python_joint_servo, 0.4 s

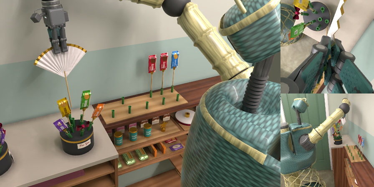R joints 125 5 79 68 133 100 -17, 722 175 403, -14 2 -99, 97 -18 -14, 3. Torso joints 512. Camera -127 655 815, 56 -62 -54, -73 -68 4
arm.servo_j([2.183, 0.090, 1.381, 1.183, 2.317, 1.737, -0.302])
arm.gripper.move(0.003)
torso.move(0.512)

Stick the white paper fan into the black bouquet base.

arm.servo_j([2.166, 0.062, 1.385, 1.163, 2.320, 1.729, -0.308])
arm.gripper.move(0.000)
